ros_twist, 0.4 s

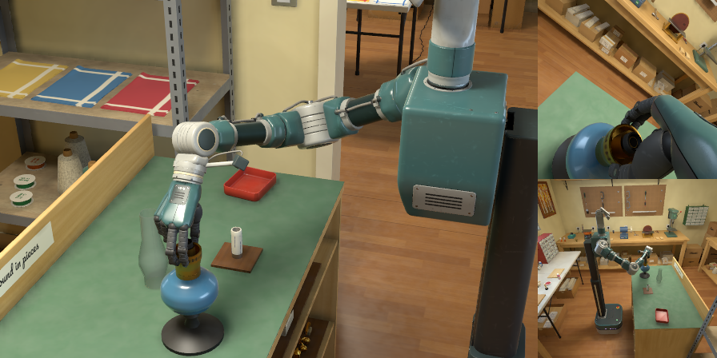R 512 97 215, 0 -1 -100, 3 100 -1, 51, tips 15 12 124, 24 77 125, 6 79 125, -10 41 58, -21 40 53. Base. Camera -16 1262 1084, 26 -83 -49, -96 -29 -1

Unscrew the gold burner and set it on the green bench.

twist: {linear: {x: 0.001, y: -0.004, z: 0.000}, angular: {x: 0.01, y: 0.00, z: 1.77}}
gripper: {position: 0.036}
thumb: {thumb_x: 0.000, thumb_y: 0.000, thumb_z: 0.000}
index: {index_x: 0.001, index_y: 0.003, index_z: 0.002}
middle: {middle_x: 0.000, middle_y: 0.000, middle_z: 0.000}
ring: {ring_x: -0.001, ring_y: 0.006, ring_z: -0.004}
little: {little_x: -0.001, little_y: 0.002, little_z: -0.002}
cmd_vel: {linear: {x: 0.000, y: 0.000}, angular: {z: 0.000}}
